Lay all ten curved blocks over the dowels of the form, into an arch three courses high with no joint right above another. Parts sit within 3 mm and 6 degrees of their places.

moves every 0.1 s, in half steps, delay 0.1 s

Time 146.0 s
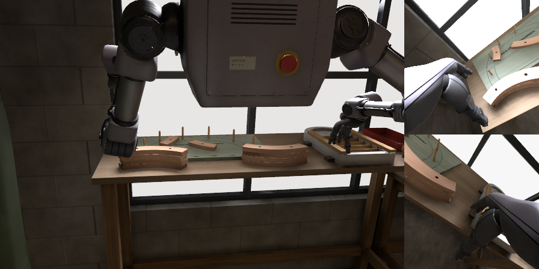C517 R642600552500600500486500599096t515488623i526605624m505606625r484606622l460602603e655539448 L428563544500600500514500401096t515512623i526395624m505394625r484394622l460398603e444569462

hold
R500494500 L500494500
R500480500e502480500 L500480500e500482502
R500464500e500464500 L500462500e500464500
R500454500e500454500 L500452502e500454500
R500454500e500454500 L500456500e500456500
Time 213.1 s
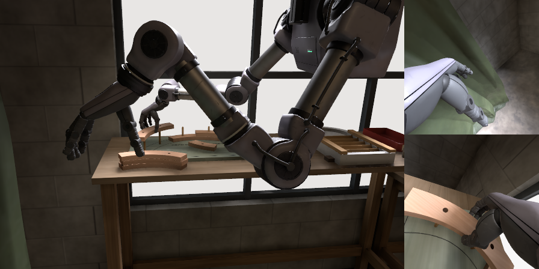C517 R440600604500600500407500536044t515516624i523575625m505574625r487572622l467570609e537547563 L458551391500600500600500499096t515512623i526395624m505394625r484394622l460398603e542557395

R498500500500496500500
R498502502500488498500
R499506504500486498500
R500508502500492498500
R502510500
R500510500
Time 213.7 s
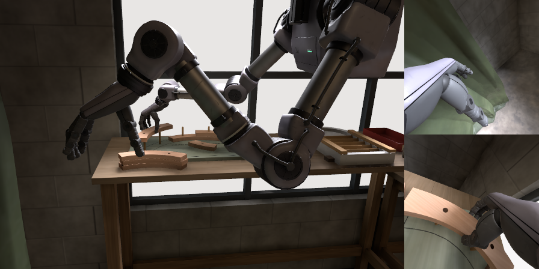C517 R439602604501600500404501529044t515516624i523575625m505574625r487572622l467570609e535546564 L458551391500600500600500499096t515512623i526395624m505394625r484394622l460398603e542557395

R498510502
R500510500
hold
R500502500
hold
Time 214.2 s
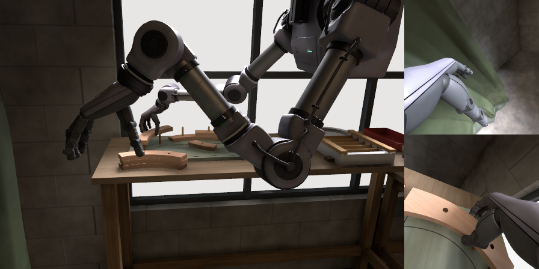C517 R440604604501600500404501529044t515516624i523575625m505574625r487572622l467570609e535546563 L458551391500600500600500499096t515512623i526395624m505394625r484394622l460398603e542557395

hold
R500508500
R500520500
R500534500
R500542500
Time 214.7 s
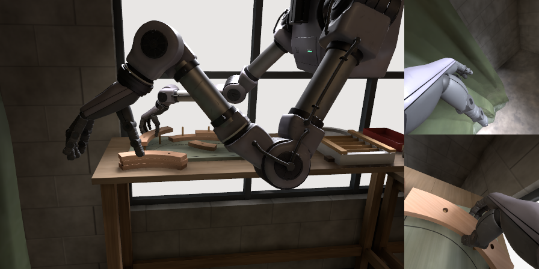C517 R439606604501600500404501529044t515516624i523575625m505574625r487572622l467570609e534546563 L458551391500600500600500499096t515512623i526395624m505394625r484394622l460398603e542557395

R500546498
R500546500t501513498i500493499m500496499
R500536502t500504500i500498500m500499500r500499500
R500526500t500499500i500501500m500501500r500501500
R498512500l500501500
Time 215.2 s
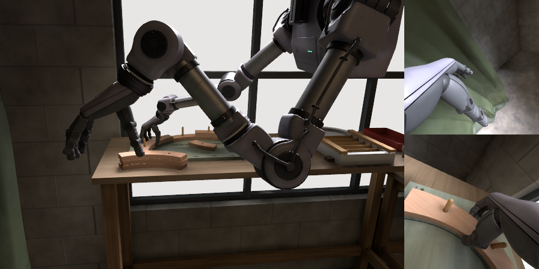C517 R440618604501600500404501529045t515515625i523576626m505575625r487572622l467570609e528542560 L458551391500600500600500499096t515512623i526395624m505394625r484394622l460398603e542557395

Ri500501500m500501500r500501500l500502500
R500500500t500499500i500501500m500501500r500502500
Rt500498500i500503500m500503500r500504500l499504500
Rt500494500i501506500m500507500r499508500l498508500
Rt500496500m500507500r499509500l498509500
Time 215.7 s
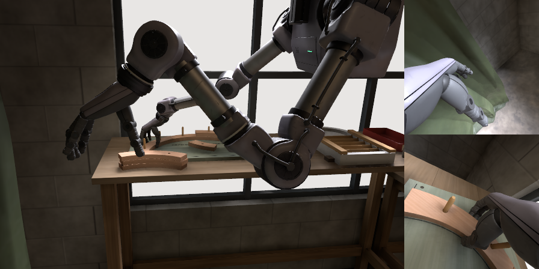C517 R439619604501600500404501529050t515513625i523578626m505577625r487575622l467572609e527541559 L458551391500600500600500499096t515512623i526395624m505394625r484394622l460398603e542557395

Rt500498500l498509500
R500498500l499505500
R500484500t500501500i500501500l499503500
R500462500t500499500i500502500m500502500r500502500l499502500
R502436502t500496500i501506500m500505500r500505500l499504500
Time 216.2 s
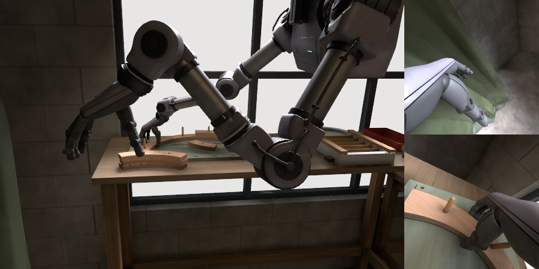C517 R439618604501600500404501529059t515509625i524583626m505584625r486584622l464584610e528542560 L458551391500600500600500499096t515512623i526395624m505394625r484394622l460398603e542557395

R501414496500504500500t500495500m500505500l499504500
R504406479500518500500
R510410455498534500500l500501500
R519440427498556500500r500501500
R521470410500572500500
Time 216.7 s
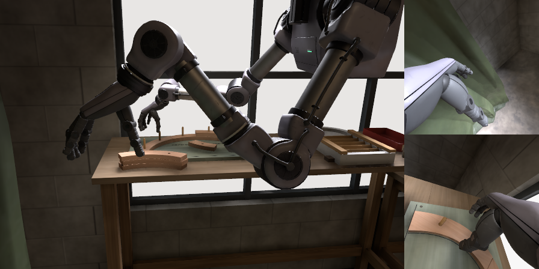C517 R440597600501600500409501541069t515505625i524589626m505589625r485589622l463588609e538550561 L458551391500600500600500499096t515512623i526395624m505394625r484394622l460398603e542557395

R523490400500580500500
R523498398500582500500
R523512398500582498500
R520524402502576498500
R516542415502566500500
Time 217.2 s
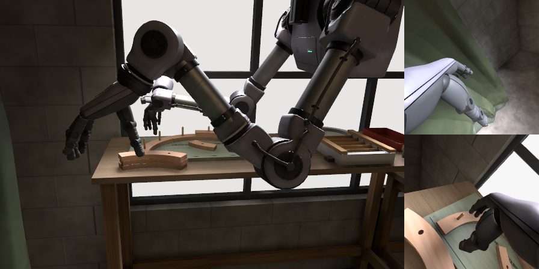C517 R447594575500600499457501590070t515504625i524589626m505589625r485589622l463589609e537556536 L458551391500600500600500499096t515512623i526395624m505394625r484394622l460398603e542557395

R514558436502548500500
R507556464500528498500
R503542485
R500520498
hold
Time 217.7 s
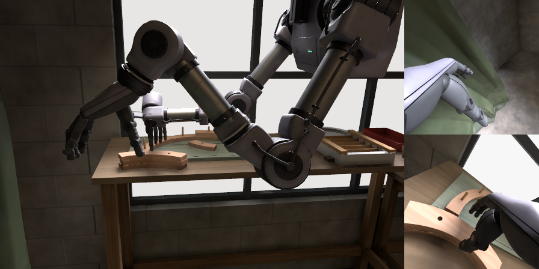C517 R449605561500600500493500600070t515504625i524589626m505589625r485589622l463589609e532554524 L458551391500600500600500499096t515512623i526395624m505394625r484394622l460398603e542557395

hold
hold
hold
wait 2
R498514498500504500500t500501500i500498500m500498500r500498500l501497500
R495530497500508500500t500505500i500495500m500494500r500495500l501494500
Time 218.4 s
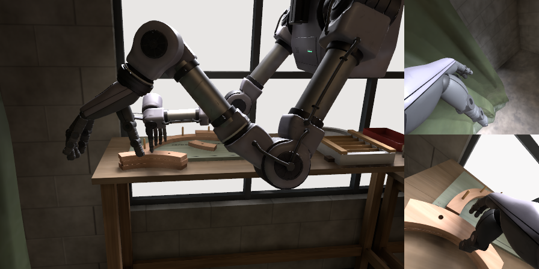C517 R449607561500600500493500600070t515504625i524589626m505589625r485589622l463589609e532554524 L458551391500600500600500499096t515512623i526395624m505394625r484394622l460398603e542557395

R495536497t500508500i499492500m500491500r501492500l502492500
R498534498t500510500i499490500m500490500r501490500l502491500
R500522500t500510500i499490500m500495500r501490500l501495500
Rt500508500i500495500m500495500r500495500l501495500
Rt500499500i500499500m500499500r500496500l501496500
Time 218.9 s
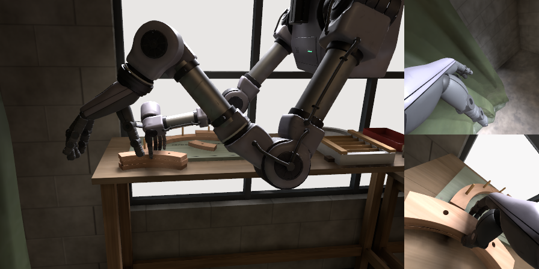C517 R449614561500600500496500600047t514515625i523577626m505578625r487576622l466577609e530552524 L458551391500600500600500499096t515512623i526395624m505394625r484394622l460398603e542557395

R500500502t502514498i499493499m500496499r500496500l501496500
Rt503530493i499484497m500492498
Rt504541486i498479494m500489496r500494498
Rt503536488i498480495m500490497r500493498
Rt503534489i498479495m500487497r500494499l501497500
R500496500t502528493i499482497m500489498r500496499l501496500
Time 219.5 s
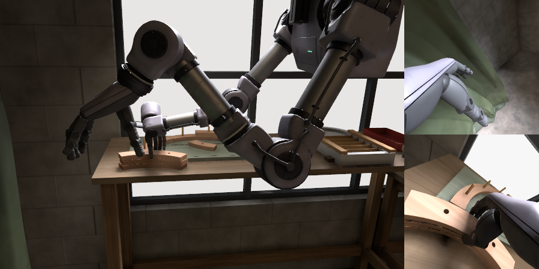C517 R449614561500600500496500600043t515518624i523576625m505576625r487575622l467573609e530552524 L458551391500600500600500499096t515512623i526395624m505394625r484394622l460398603e542557395

R500484500t502524494i499485497m500491498
R500466500t501519497i499488498m500493499r500497499
R498438500t501514498i499491499m500494499r500498500
R499418506500498500500t500511499i499493499m500496500r500499500
R503420538500490500500t500509499i500495499
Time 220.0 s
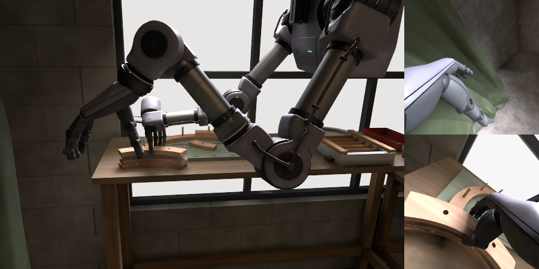C517 R449607561500600500496500600044t515516625i523575626m505575625r487574622l467569609e531552524 L458551391500600500600500499096t515512623i526395624m505394625r484394622l460398603e542557395

R510434575500482500500t500508499m500497499
R516462605500474500500t501510499
R518478617500470500500t501513498i500494499m500496499
R519492619502468500500t501518497i499491499m500495499
R517496621502468500500t502520497r500498500
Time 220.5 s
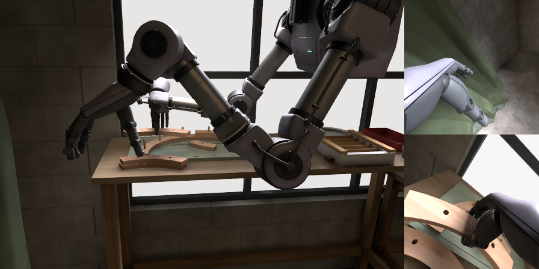C517 R452593580500600500479500598045t514515625i523575625m505575625r487574622l467569609e537556538 L458551391500600500600500499096t515512623i526395624m505394625r484394622l460398603e542557395

R517498619500470500500t502520496i499490498m500494498
R517500621500470500500t502518497
R516502617500470500500t501517497
R518506617500470500500
R517514607500474502500
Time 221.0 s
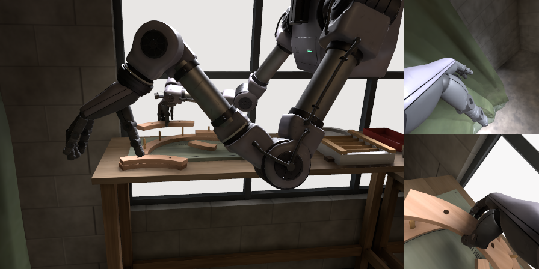C517 R457594612501600500452500588044t515516624i523575625m505575625r487574622l467569609e546553563 L458551391500600500600500499096t515512623i526395624m505394625r484394622l460398603e542557395

R513524589500478502500
R509532557500486500500t502519497m500494499
R505530526500494500500
R501522506
R500508500
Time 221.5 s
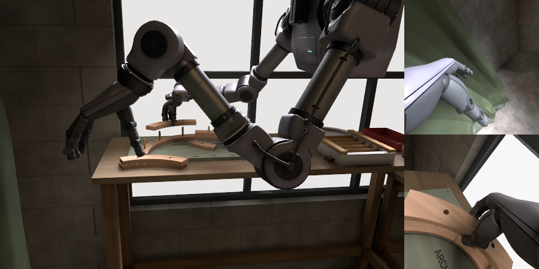C517 R460599631500600500438500578044t515516624i523575625m505575626r487574622l467569609e548547575 L458551391500600500600500499096t515512623i526395624m505394625r484394622l460398603e542557395

Rt501518497
R500500498
hold
Rt501517498i499491499m500495499
hold
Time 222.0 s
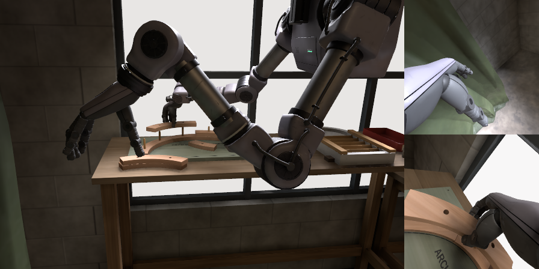C517 R460601631500600500438500578044t514516624i523575625m505575626r487574622l467569609e548547574 L458551391500600500600500499096t515512623i526395624m505394625r484394622l460398603e542557395

hold
R498502500502498498500t501515497i500492498
R498506500503496495500t501513498i500492499
R496508499t501512498i500493499m500496499
R500510500501498496500t501514498
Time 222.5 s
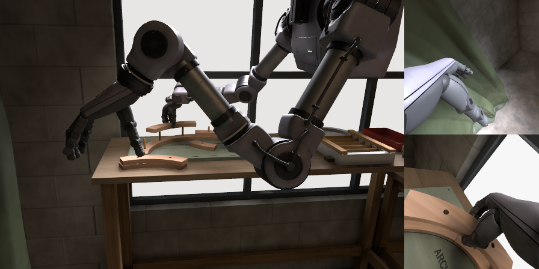C517 R460601631502600501437500577045t514516625i523575625m505575626r487574622l467569609e547547574 L458551391500600500600500499096t515512623i526395624m505394625r484394622l460398603e542557395

R500510500i500492499m500495499
R500510500
R500510500
R500506500
hold
